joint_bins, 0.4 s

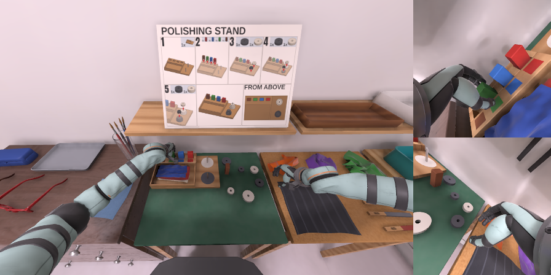R joints 51 86 -76 121 41 -43 95, 441 -308 98, 0 15 -99, 100 0 0, 37, tips 12 14 105, 18 64 105, 3 64 105. L joints 41 34 -38 85 35 -66 62, 607 182 65, 16 0 -99, -98 7 -16, 37, tips 13 -14 105, 18 -64 105, 3 -64 105. Torso joints 251. Base. Head 0 37. Camera 141 -1 642, 72 0 -69, 0 -100 0

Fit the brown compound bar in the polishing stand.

128 128 128 128 128 128 128 119 128 128 128 128 128 128 128 128 128 128 138 132 154 143 104 138 115 128 128 128 128 128 128 128 128 128 128 128 128 128 128 128
